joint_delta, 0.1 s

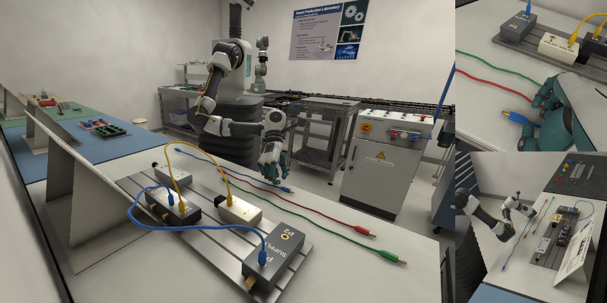R joints -12 41 106 -5 -90 127, 354 -538 27, 40 -14 -91, -30 -95 1, 12, tips 17 28 107, 17 67 108, 6 43 75, -10 40 66, -21 39 60. Torso joints 435. Base. Camera 409 -1165 385, -34 86 -38, 93 37 0

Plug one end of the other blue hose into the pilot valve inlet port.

R535456439462536475500t499500500i500500500m500500500r500500499l500500500 B500500500
